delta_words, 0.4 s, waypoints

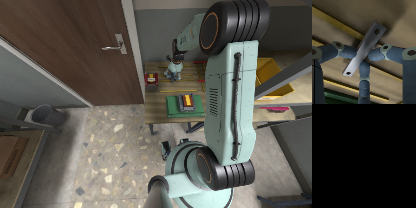R 129 625 515, 0 100 0, 100 0 6, 20, tips 0 -22 133, 13 9 131, -13 9 131. Base. Camera 1492, 0 91 42, 100 0 0

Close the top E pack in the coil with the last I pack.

R right 2 down 10 near 2 cw 1 close 16t500503498i499498499m501498499 B500500500
